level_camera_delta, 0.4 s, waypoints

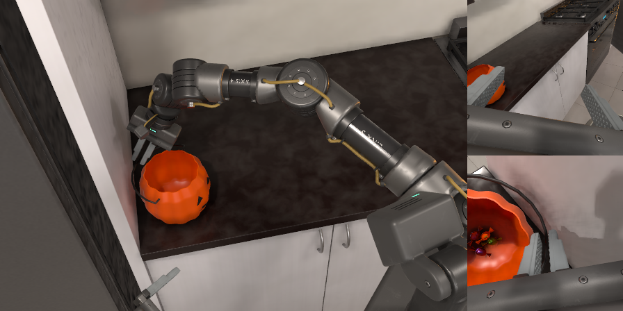R -289 1006 844, -50 85 -16, -85 -45 28, 12. L -124 889 417, 57 29 76, 64 42 -64, 110. Camera 1160, -5 77 64, 100 7 0

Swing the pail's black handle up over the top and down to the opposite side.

R488520496499500501500 L500500500
